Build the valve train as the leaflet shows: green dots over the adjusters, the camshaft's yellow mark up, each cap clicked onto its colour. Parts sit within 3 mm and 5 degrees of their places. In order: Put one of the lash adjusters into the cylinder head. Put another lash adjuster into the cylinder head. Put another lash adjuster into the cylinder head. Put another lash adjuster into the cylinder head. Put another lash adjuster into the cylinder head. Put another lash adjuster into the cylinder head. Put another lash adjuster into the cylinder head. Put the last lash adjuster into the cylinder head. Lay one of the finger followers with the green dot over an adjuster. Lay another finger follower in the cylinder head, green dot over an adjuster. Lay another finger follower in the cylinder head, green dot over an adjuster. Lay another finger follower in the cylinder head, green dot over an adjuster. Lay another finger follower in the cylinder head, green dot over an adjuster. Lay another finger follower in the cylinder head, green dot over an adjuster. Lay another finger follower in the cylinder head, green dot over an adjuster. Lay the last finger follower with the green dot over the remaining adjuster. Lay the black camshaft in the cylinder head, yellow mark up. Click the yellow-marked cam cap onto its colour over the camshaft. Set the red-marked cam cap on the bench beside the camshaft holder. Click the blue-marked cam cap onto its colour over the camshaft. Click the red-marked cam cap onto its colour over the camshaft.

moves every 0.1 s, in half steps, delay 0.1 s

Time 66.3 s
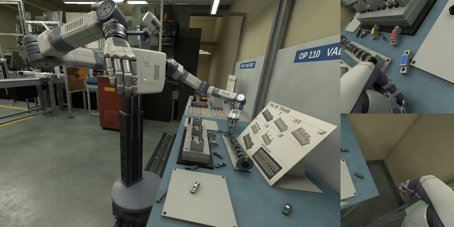C516 R471513363500600500546500411096t515488623i521606624m504606625r487607622l472604602e383491406 L615592515500600499563501578002t515468625i516444626m506457574r490459566l478461560e574532584

L500496500t501488496i502510496
L500488500m500500497r500500497l501499497
L497472499m500500497r499500497l500500498
L496454498m500500497l500500498
L489434490m500500497r500500497l500500498
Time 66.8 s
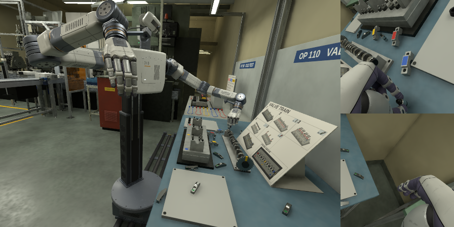C516 R471513363500600500546500411096t515488623i521606624m504606625r487607622l472604602e383491406 L615590515500600499563501578000t515466624i517444625m507457570r490459562l479460556e574532585

L481418479
L462408462m500500497r500499497l500499498
L440408442
L422420423t502490497m500500497r500499498l500499498
L410432411e511494475
